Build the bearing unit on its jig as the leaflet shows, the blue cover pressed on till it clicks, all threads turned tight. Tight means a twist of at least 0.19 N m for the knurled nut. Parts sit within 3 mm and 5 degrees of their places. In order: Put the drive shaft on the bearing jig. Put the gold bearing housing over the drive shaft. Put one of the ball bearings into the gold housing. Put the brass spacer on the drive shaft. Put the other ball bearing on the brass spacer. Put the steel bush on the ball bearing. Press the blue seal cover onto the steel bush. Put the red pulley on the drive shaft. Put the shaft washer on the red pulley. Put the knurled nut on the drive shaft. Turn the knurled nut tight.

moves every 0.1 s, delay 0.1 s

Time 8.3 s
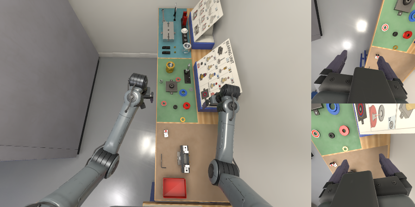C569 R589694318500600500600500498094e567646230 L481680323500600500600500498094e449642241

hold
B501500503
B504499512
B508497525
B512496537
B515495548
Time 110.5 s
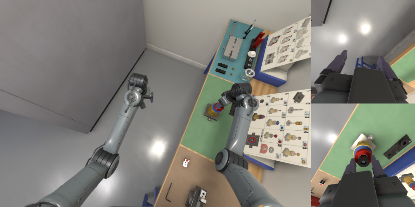C569 R606694328500600500586500551047e576640245 L483678329500600500600500498094e451641247

R500499501500447500500
R499500500500448501500
R500500500500447501500
R501500500500447500500e509493508
R500500500500447500500e504497503
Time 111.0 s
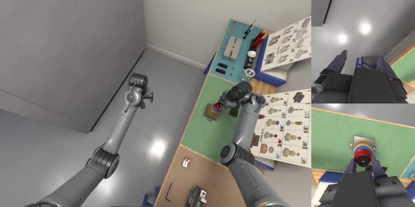C569 R606694328500600500491500600047e582635252 L483678330500600500600500498094e451641247

R499501500500447500500e501499501
R499500500500447500500e500499501
R501499500500447500500e499500500
R500500500500447500500e500500501
R500501500500459500500e500500500
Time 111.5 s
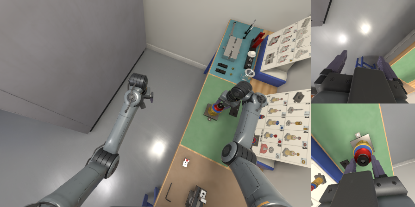C569 R606694328500600500416500554047e582635252 L483678329500600500600500498094e451641247

R500500500500481500500
hold
R500500500500500500500
hold
R500500500500500500460
R500500500500500500460
R500500500500500500460
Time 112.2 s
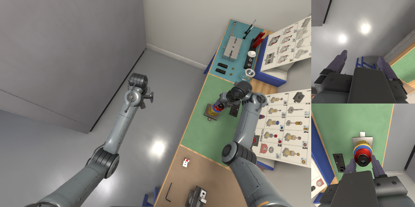C569 R606694328500600500404500529047e582635252 L483678329500600500600500498094e451641247

hold
R500500500500500500460
R500500500500500500490
R500500500500512500490
R500500500500534500490
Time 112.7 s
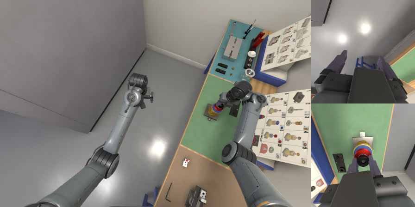C569 R606694328500600500405500531034e582635252 L483678329500600500600500498094e451641247

R500500500500549500500
R500500500500553500500
R500500500500553500500
R499500500500553500500
R499500500499553500500
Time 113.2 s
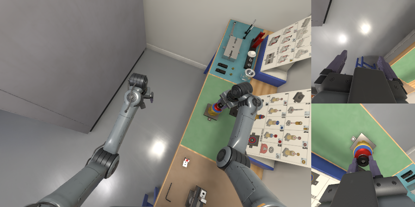C569 R606694328500600500468500595034e578638248 L483678329500600500600500498094e451641247

R500500500500553500500
R500500500500553500500
R500500500500553500500
R499500500499552500500
R499500500499553500500
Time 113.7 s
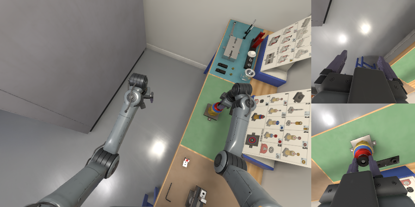C569 R606694328500600500564500577034e575641244 L483678329500600500600500498094e451641247

R500500500500553500500
R500500500500553500500
R500500501500553500500
R500500501500553500500
R500500500500553500500
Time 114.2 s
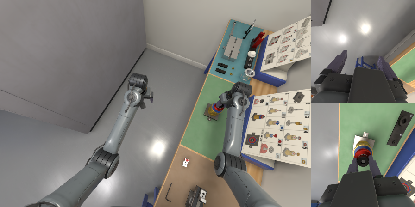C569 R606694328500600500597500476034e575641243 L483678329500600500600500498094e451641247

R500500500500553500500
R500500501500553500500
R500500501500553500500
R500500500500553500500
R500500500500553500500
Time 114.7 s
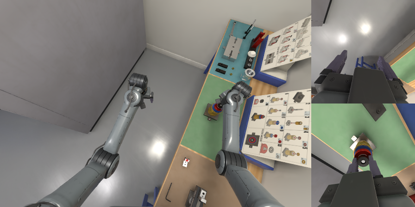C569 R606694328500600500530499405034e576639246 L483678329500600500600500498094e451641247

R500500501500553500500
R500500501500552500500
R500500500500553500500e498492515
R500500500500553500500
R500500501500553500500e497493513
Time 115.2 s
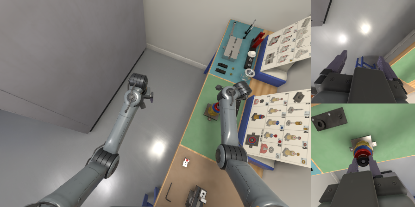C569 R606695328500600500443500418034e576637251 L483678329500600500600500498094e451641247

R500500500500553499500e499497505
R500500500500553499500e499500501
R500500500500553500500e499500501
R500500500500553500500e500500500
R500500500500553499500e500501499
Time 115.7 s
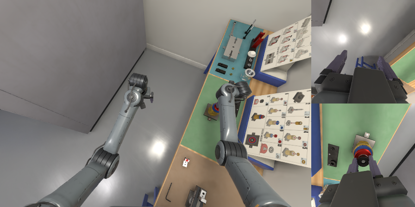C569 R606695328500600500401500515034e575635255 L483678329500600500600500498094e451641247

R500500500500541500500
R500500500500520500500
hold
hold
R500500500500499500513
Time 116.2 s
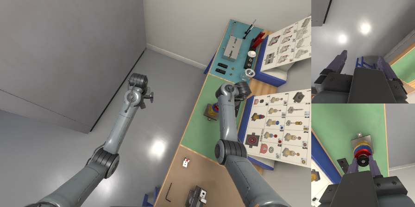C569 R606695328500600500414500551034e575634256 L483678329500600500600500498094e451641247

hold
hold
hold
R500500500500497500500
R500500500500478500500
